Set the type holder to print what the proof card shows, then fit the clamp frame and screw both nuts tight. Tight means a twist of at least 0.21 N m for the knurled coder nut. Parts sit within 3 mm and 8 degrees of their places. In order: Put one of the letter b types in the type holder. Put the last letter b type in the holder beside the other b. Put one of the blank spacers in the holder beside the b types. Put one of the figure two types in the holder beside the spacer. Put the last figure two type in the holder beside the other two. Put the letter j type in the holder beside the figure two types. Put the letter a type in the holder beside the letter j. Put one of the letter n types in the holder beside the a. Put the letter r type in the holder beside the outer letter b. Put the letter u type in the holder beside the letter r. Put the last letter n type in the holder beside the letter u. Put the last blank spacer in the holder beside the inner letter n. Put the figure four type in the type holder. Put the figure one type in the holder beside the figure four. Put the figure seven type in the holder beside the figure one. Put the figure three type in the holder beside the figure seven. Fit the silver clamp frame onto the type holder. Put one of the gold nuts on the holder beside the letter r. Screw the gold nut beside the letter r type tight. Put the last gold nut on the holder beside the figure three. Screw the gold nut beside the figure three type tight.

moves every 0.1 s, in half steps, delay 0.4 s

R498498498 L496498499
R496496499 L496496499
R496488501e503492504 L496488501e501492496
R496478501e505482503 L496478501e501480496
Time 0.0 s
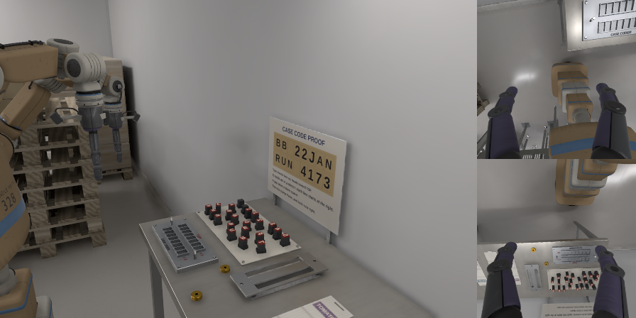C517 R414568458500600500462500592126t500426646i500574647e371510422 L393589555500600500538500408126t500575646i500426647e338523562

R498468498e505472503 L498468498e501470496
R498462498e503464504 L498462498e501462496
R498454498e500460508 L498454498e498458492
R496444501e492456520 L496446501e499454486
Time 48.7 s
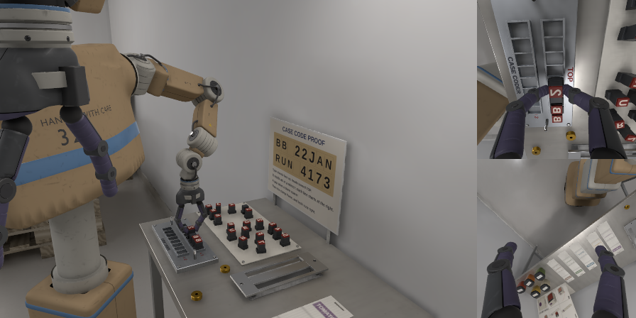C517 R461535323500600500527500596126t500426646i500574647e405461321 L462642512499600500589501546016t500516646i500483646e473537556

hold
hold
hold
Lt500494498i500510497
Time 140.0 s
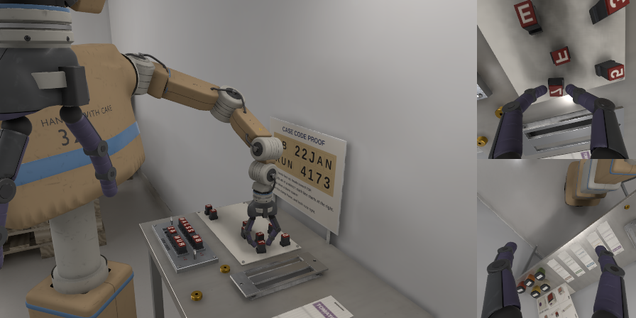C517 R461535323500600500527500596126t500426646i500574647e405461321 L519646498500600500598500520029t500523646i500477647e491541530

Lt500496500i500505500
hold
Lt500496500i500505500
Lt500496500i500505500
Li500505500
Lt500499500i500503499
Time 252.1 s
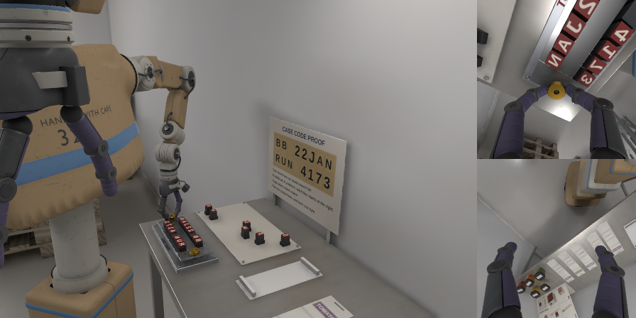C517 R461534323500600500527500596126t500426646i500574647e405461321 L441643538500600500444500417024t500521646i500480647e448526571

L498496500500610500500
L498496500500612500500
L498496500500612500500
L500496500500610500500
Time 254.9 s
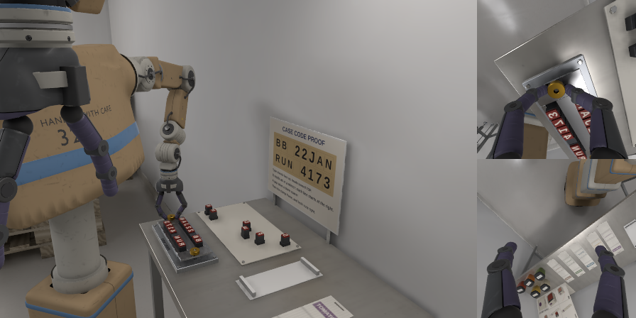C517 R461534323500600500527500596126t500426646i500574647e405461321 L441643539499600500600501495024t500520646i500480647e448526571

L500496498500538498500
L498494498500536498500
L498496498500542500500
L498496498500568500500
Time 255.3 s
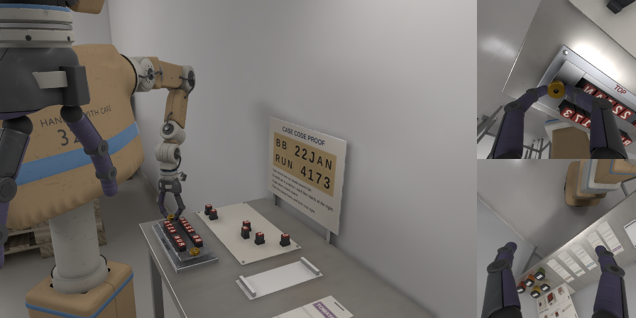C517 R461534323500600500527500596126t500426646i500574647e405461321 L441643539499600500586500449024t500520646i500480647e448525571

L498494498500596500500
L498496498500608500500
L498496498500602498500
L498494498500566498500
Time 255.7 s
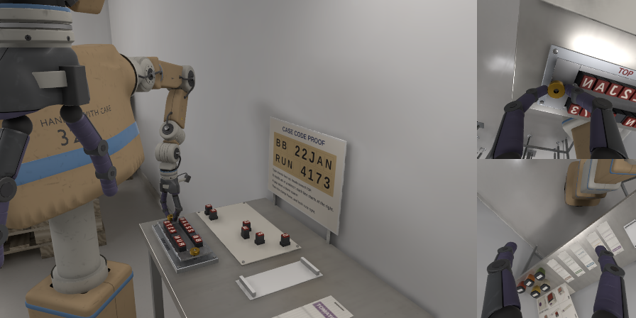C517 R461534323500600500527500596126t500426646i500574647e405461321 L441643539500600500568500427024t500520646i500480647e448526571

hold
L498496498500504500500
hold
hold
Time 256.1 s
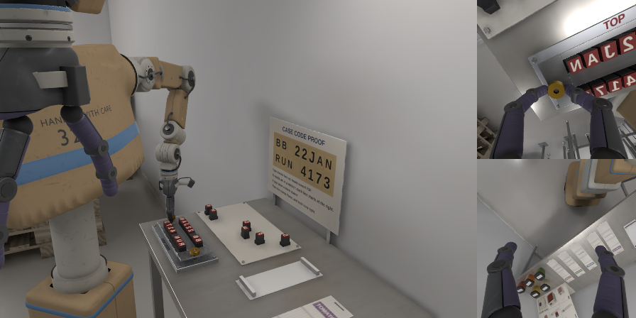C517 R461534323500600500527500596126t500426646i500574647e405461321 L441643538500600500494500400024t500520646i500480647e448526571

hold
hold
L498490498t500495499i500508498
L500486498500492500500t500499500i500501500
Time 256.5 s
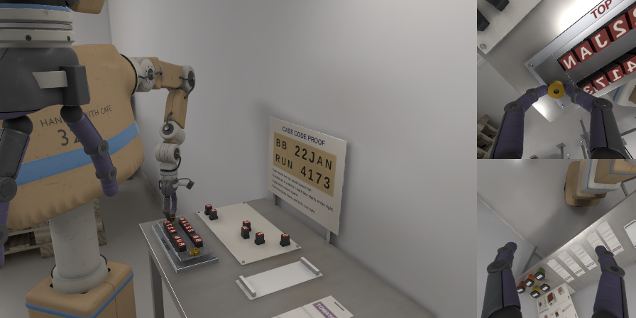C517 R461534323500600500527500596126t500426646i500574647e405461321 L441643538500600500490500401024t500520646i500480647e448526571

L498488498500452500500t500502500i500498500
L498492498500408500500t500504499i500497499
L498496498500388500500
L498498498500386500500t500502500
L498498500500386500500
L498498500500382502500
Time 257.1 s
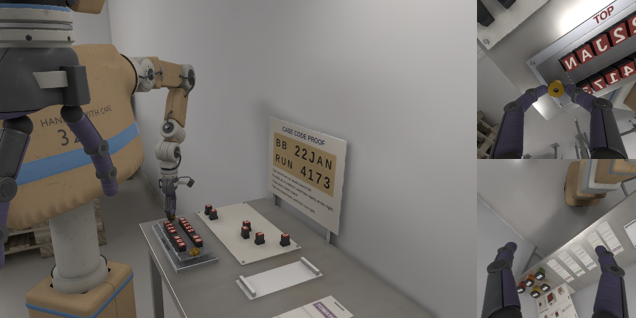C517 R461534323500600500527500596126t500426646i500574647e405461321 L441642538500600500515500401028t500522646i500477647e448524571

L496498501502382502500
L496498499502386500500
L498496498500386500500
L498496500500386500500
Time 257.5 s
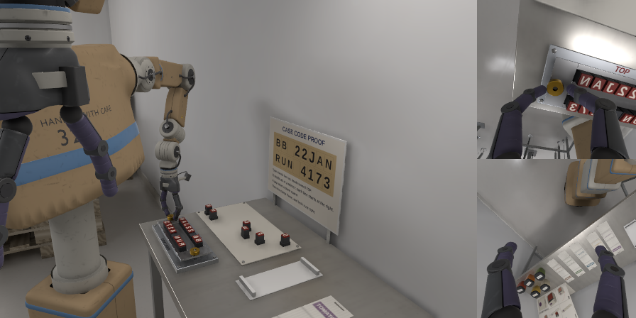C517 R461534323500600500527500596126t500426646i500574647e405461321 L441642538500600499585500447032t500525646i500476646e448524571

L498498500500384500500
L498498498500384500500
L498498498500384500500
L498498498500386500500
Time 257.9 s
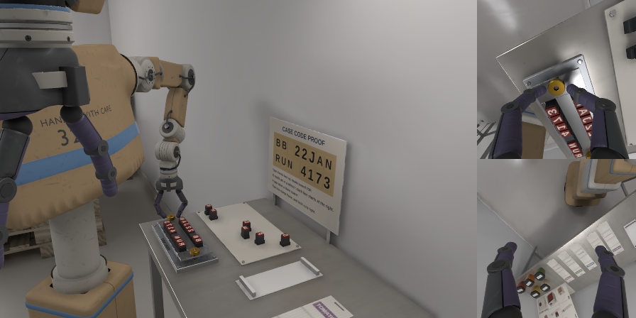C517 R461534323500600500527500596126t500426646i500574647e405461321 L441642538500600500595500530032t500525646i500476646e448524571

L498498500500384500500
L496498501500384502500
L498496500500384500500
L498496498500382500500
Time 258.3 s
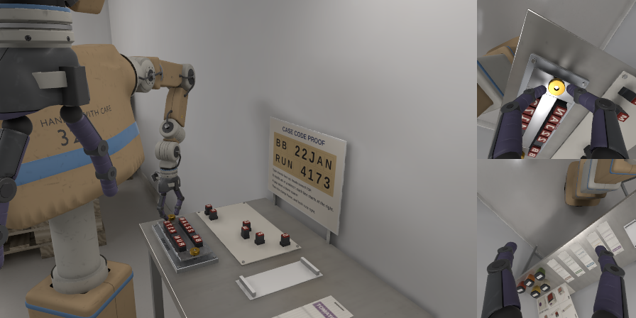C517 R461534323500600500527500596126t500426646i500574647e405461321 L441642538500600500538500592032t500525646i500476646e448524571

L498498498500386500500
L498498498500384500500
L498498500500382500500
L498498500500384500500
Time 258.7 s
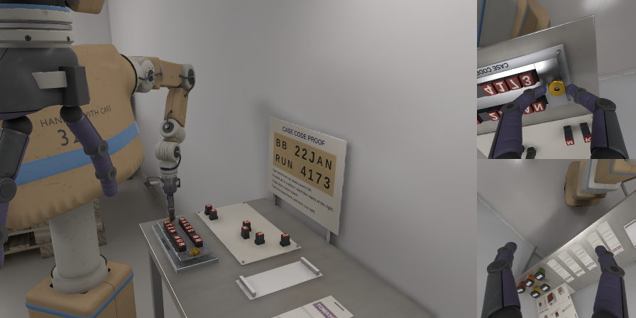C517 R461534323500600500527500596126t500426646i500574647e405461321 L441642538500600500464500593032t500525646i500476646e448524571

L498498498500384500500
L498498498500384500500
L498496498500384500500
L498498500500388500500
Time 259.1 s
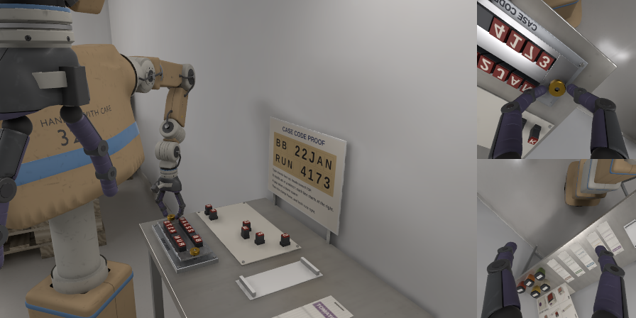C517 R461534323500600500527500596126t500426646i500574647e405461321 L441642538500600500403500522032t500525646i500476646e448524571

L498502500500408500500
L498506498500434500500
L498504498502464500500
L498500500
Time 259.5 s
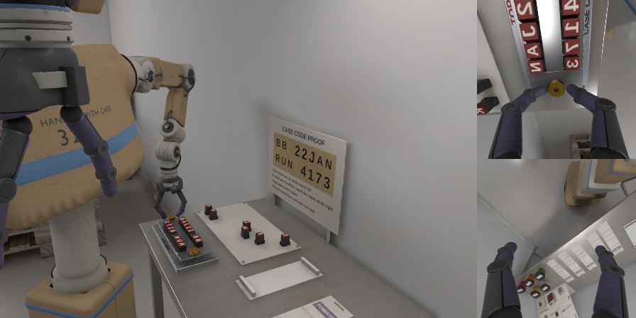C517 R461534323500600500527500596126t500426646i500574647e405461321 L441642538500600500414499449032t500525646i500476646e448524571

hold
hold
Lt500495500i500504500
hold
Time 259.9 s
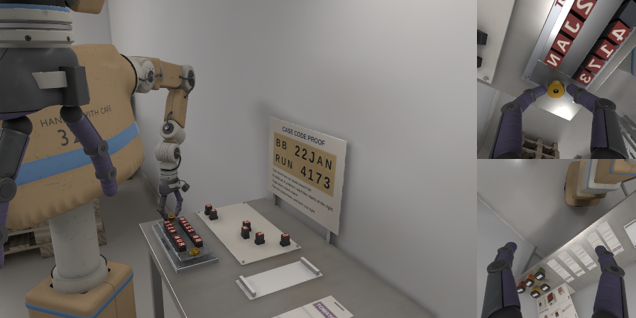C517 R461534323500600500527500596126t500426646i500574647e405461321 L441643538500600500451500413032t500525646i500476646e448525571

Lt500495500i500504500
Lt500499500i500501500
Lt500496498i500507498
Lt500492497i500512496
Lt500490496i500515495
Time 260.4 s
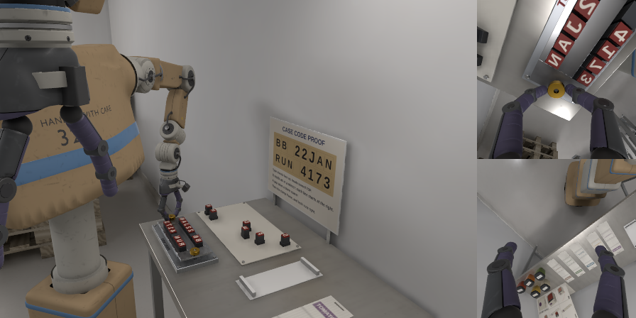C517 R461534323500600500527500596126t500426646i500574647e405461321 L441643538500600500450500413024t500521646i500479646e448525571

hold
L498498498500526500500t500490497
L498498498498570500500
L498498500498600498500
L498498500500610498500
L498496500502612500500
L498496500500612500500
L498498500500612500500
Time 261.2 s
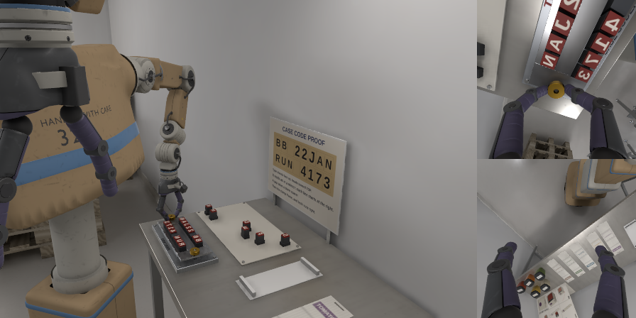C517 R461534323500600500527500596126t500426646i500574647e405461321 L441643538500600499424499435024t500520646i500480646e448525571

L500498500500610498500
L500498500500614498500
L500498500500612500500
L500498498500610500500
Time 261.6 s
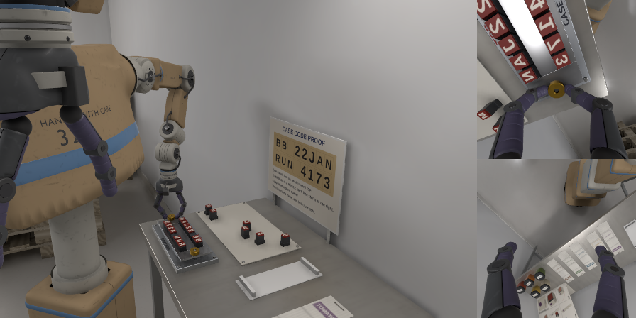C517 R461535323500600500527500596126t500426646i500574647e405461321 L441643538500600500400500503024t500521646i500480646e448525571

L500496498500612500500
L500496498500612498500
L500498498500612498500
L500498498500610498500
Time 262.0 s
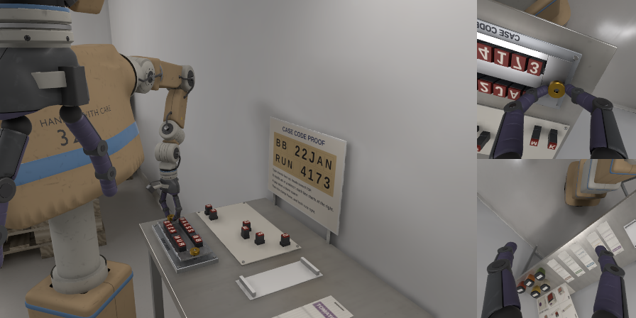C517 R461534323500600500527500596126t500426646i500574647e405461321 L441643538500600500443500582024t500521646i500480646e448525571

L500496498500612500500
L500496498500612500500
L500498498500612498500
L499496496500612498500
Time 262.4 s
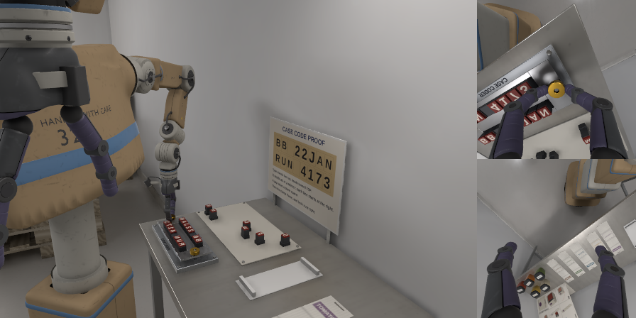C517 R461534323500600500527500596126t500426646i500574647e405461321 L441643539500600500523500597024t500521646i500480646e448525571

L499496496500610500500
L499496496500612500500
L497496496500614498500
L497496496500610498500
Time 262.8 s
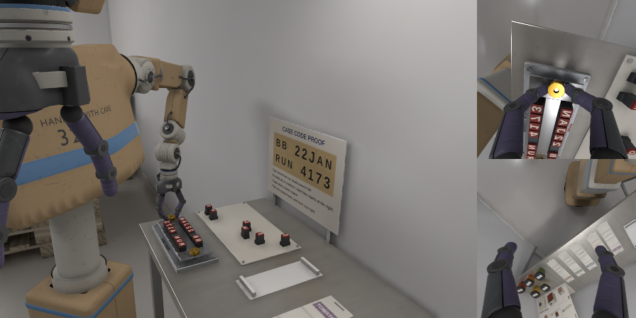C517 R461534323500600500527500596126t500426646i500574647e405461321 L441643539500600500588500548024t500520646i500480646e448525571

L497496496500612500500
L497496496500614500500
L498496498500612500500
L498496498500612500500
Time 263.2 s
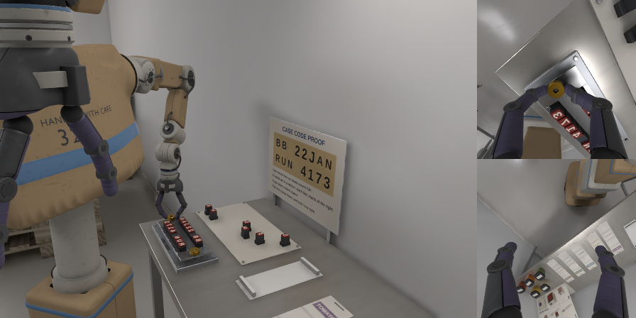C517 R461534323500600500527500596126t500426646i500574647e405461321 L441643539500600500595500467024t500520646i500479646e448525571

L498496498500614500500
L498496498500586500500
L498496498500542500500
hold
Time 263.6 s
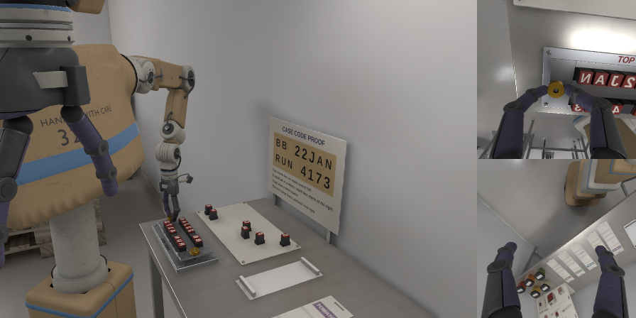C517 R461534323500600500527500596126t500426646i500574647e405461321 L441643538500600500549500413024t500520646i500479646e448526571

hold
hold
hold
hold
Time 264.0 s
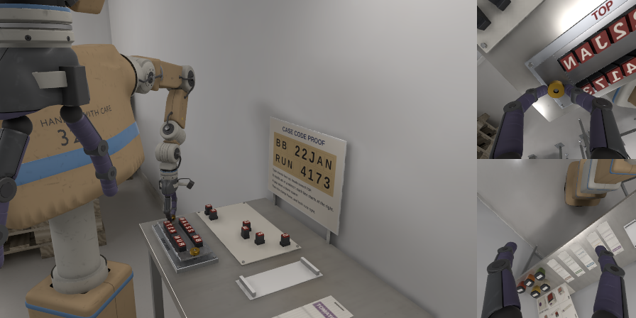C517 R461534323500600500527500596126t500426646i500574647e405461321 L441643538500600500489500401024t500520646i500479646e448526571

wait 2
L498490498t500495499i500507498
L498486498500492498500t500499500i500501500
L498488500500452498500t500502500i500498500
L496492501500408500500t500503500i500497500
L496496499500390500500
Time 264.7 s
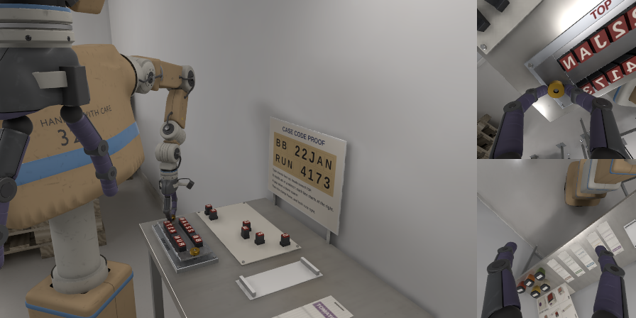C517 R461534323500600500527500596126t500426646i500574647e405461321 L441643538500600500489500401024t500520646i500479647e448525571

L498498498500384500500t500502500i500499500
L498498500500384500500t500502500
L496498501500386500500
L498498498500386500500
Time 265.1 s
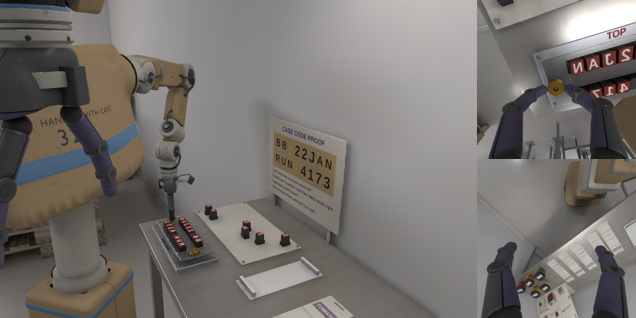C517 R461535323500600500527500596126t500426646i500574647e405461321 L441641538500600500545500411030t500523646i500476647e448524571

L498498498500384500500
L498498498500384500500
L498498500500384500500
L498496500500384500500
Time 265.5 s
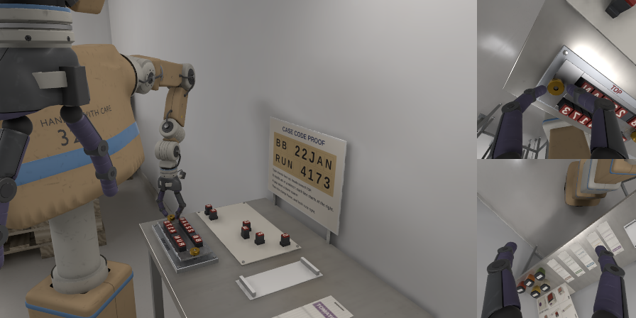C517 R461534323500600500527500596126t500426646i500574647e405461321 L441641538500600500594500466032t500525646i500476647e448524571

L498496500500384500500
L498498498500384500500
L498498498500382500500
L498498498500386500500
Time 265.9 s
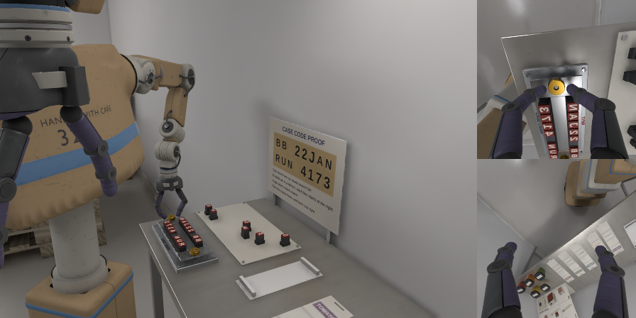C517 R461534323500600500527500596126t500426646i500574647e405461321 L441641538500600500581500559032t500525646i500476647e448524571

L498498500500384500500
L498498500498382500500
L498496500498386500500
L496496499500386500500
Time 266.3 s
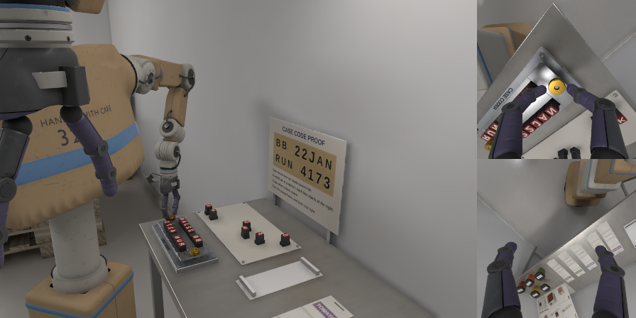C517 R461534323500600500527500596126t500426646i500574647e405461321 L441641538500600500508500600032t500525646i500476647e448524571

L496498499500384500500
L498498498500384500500
L500498500500382500500
L498498498500386500500
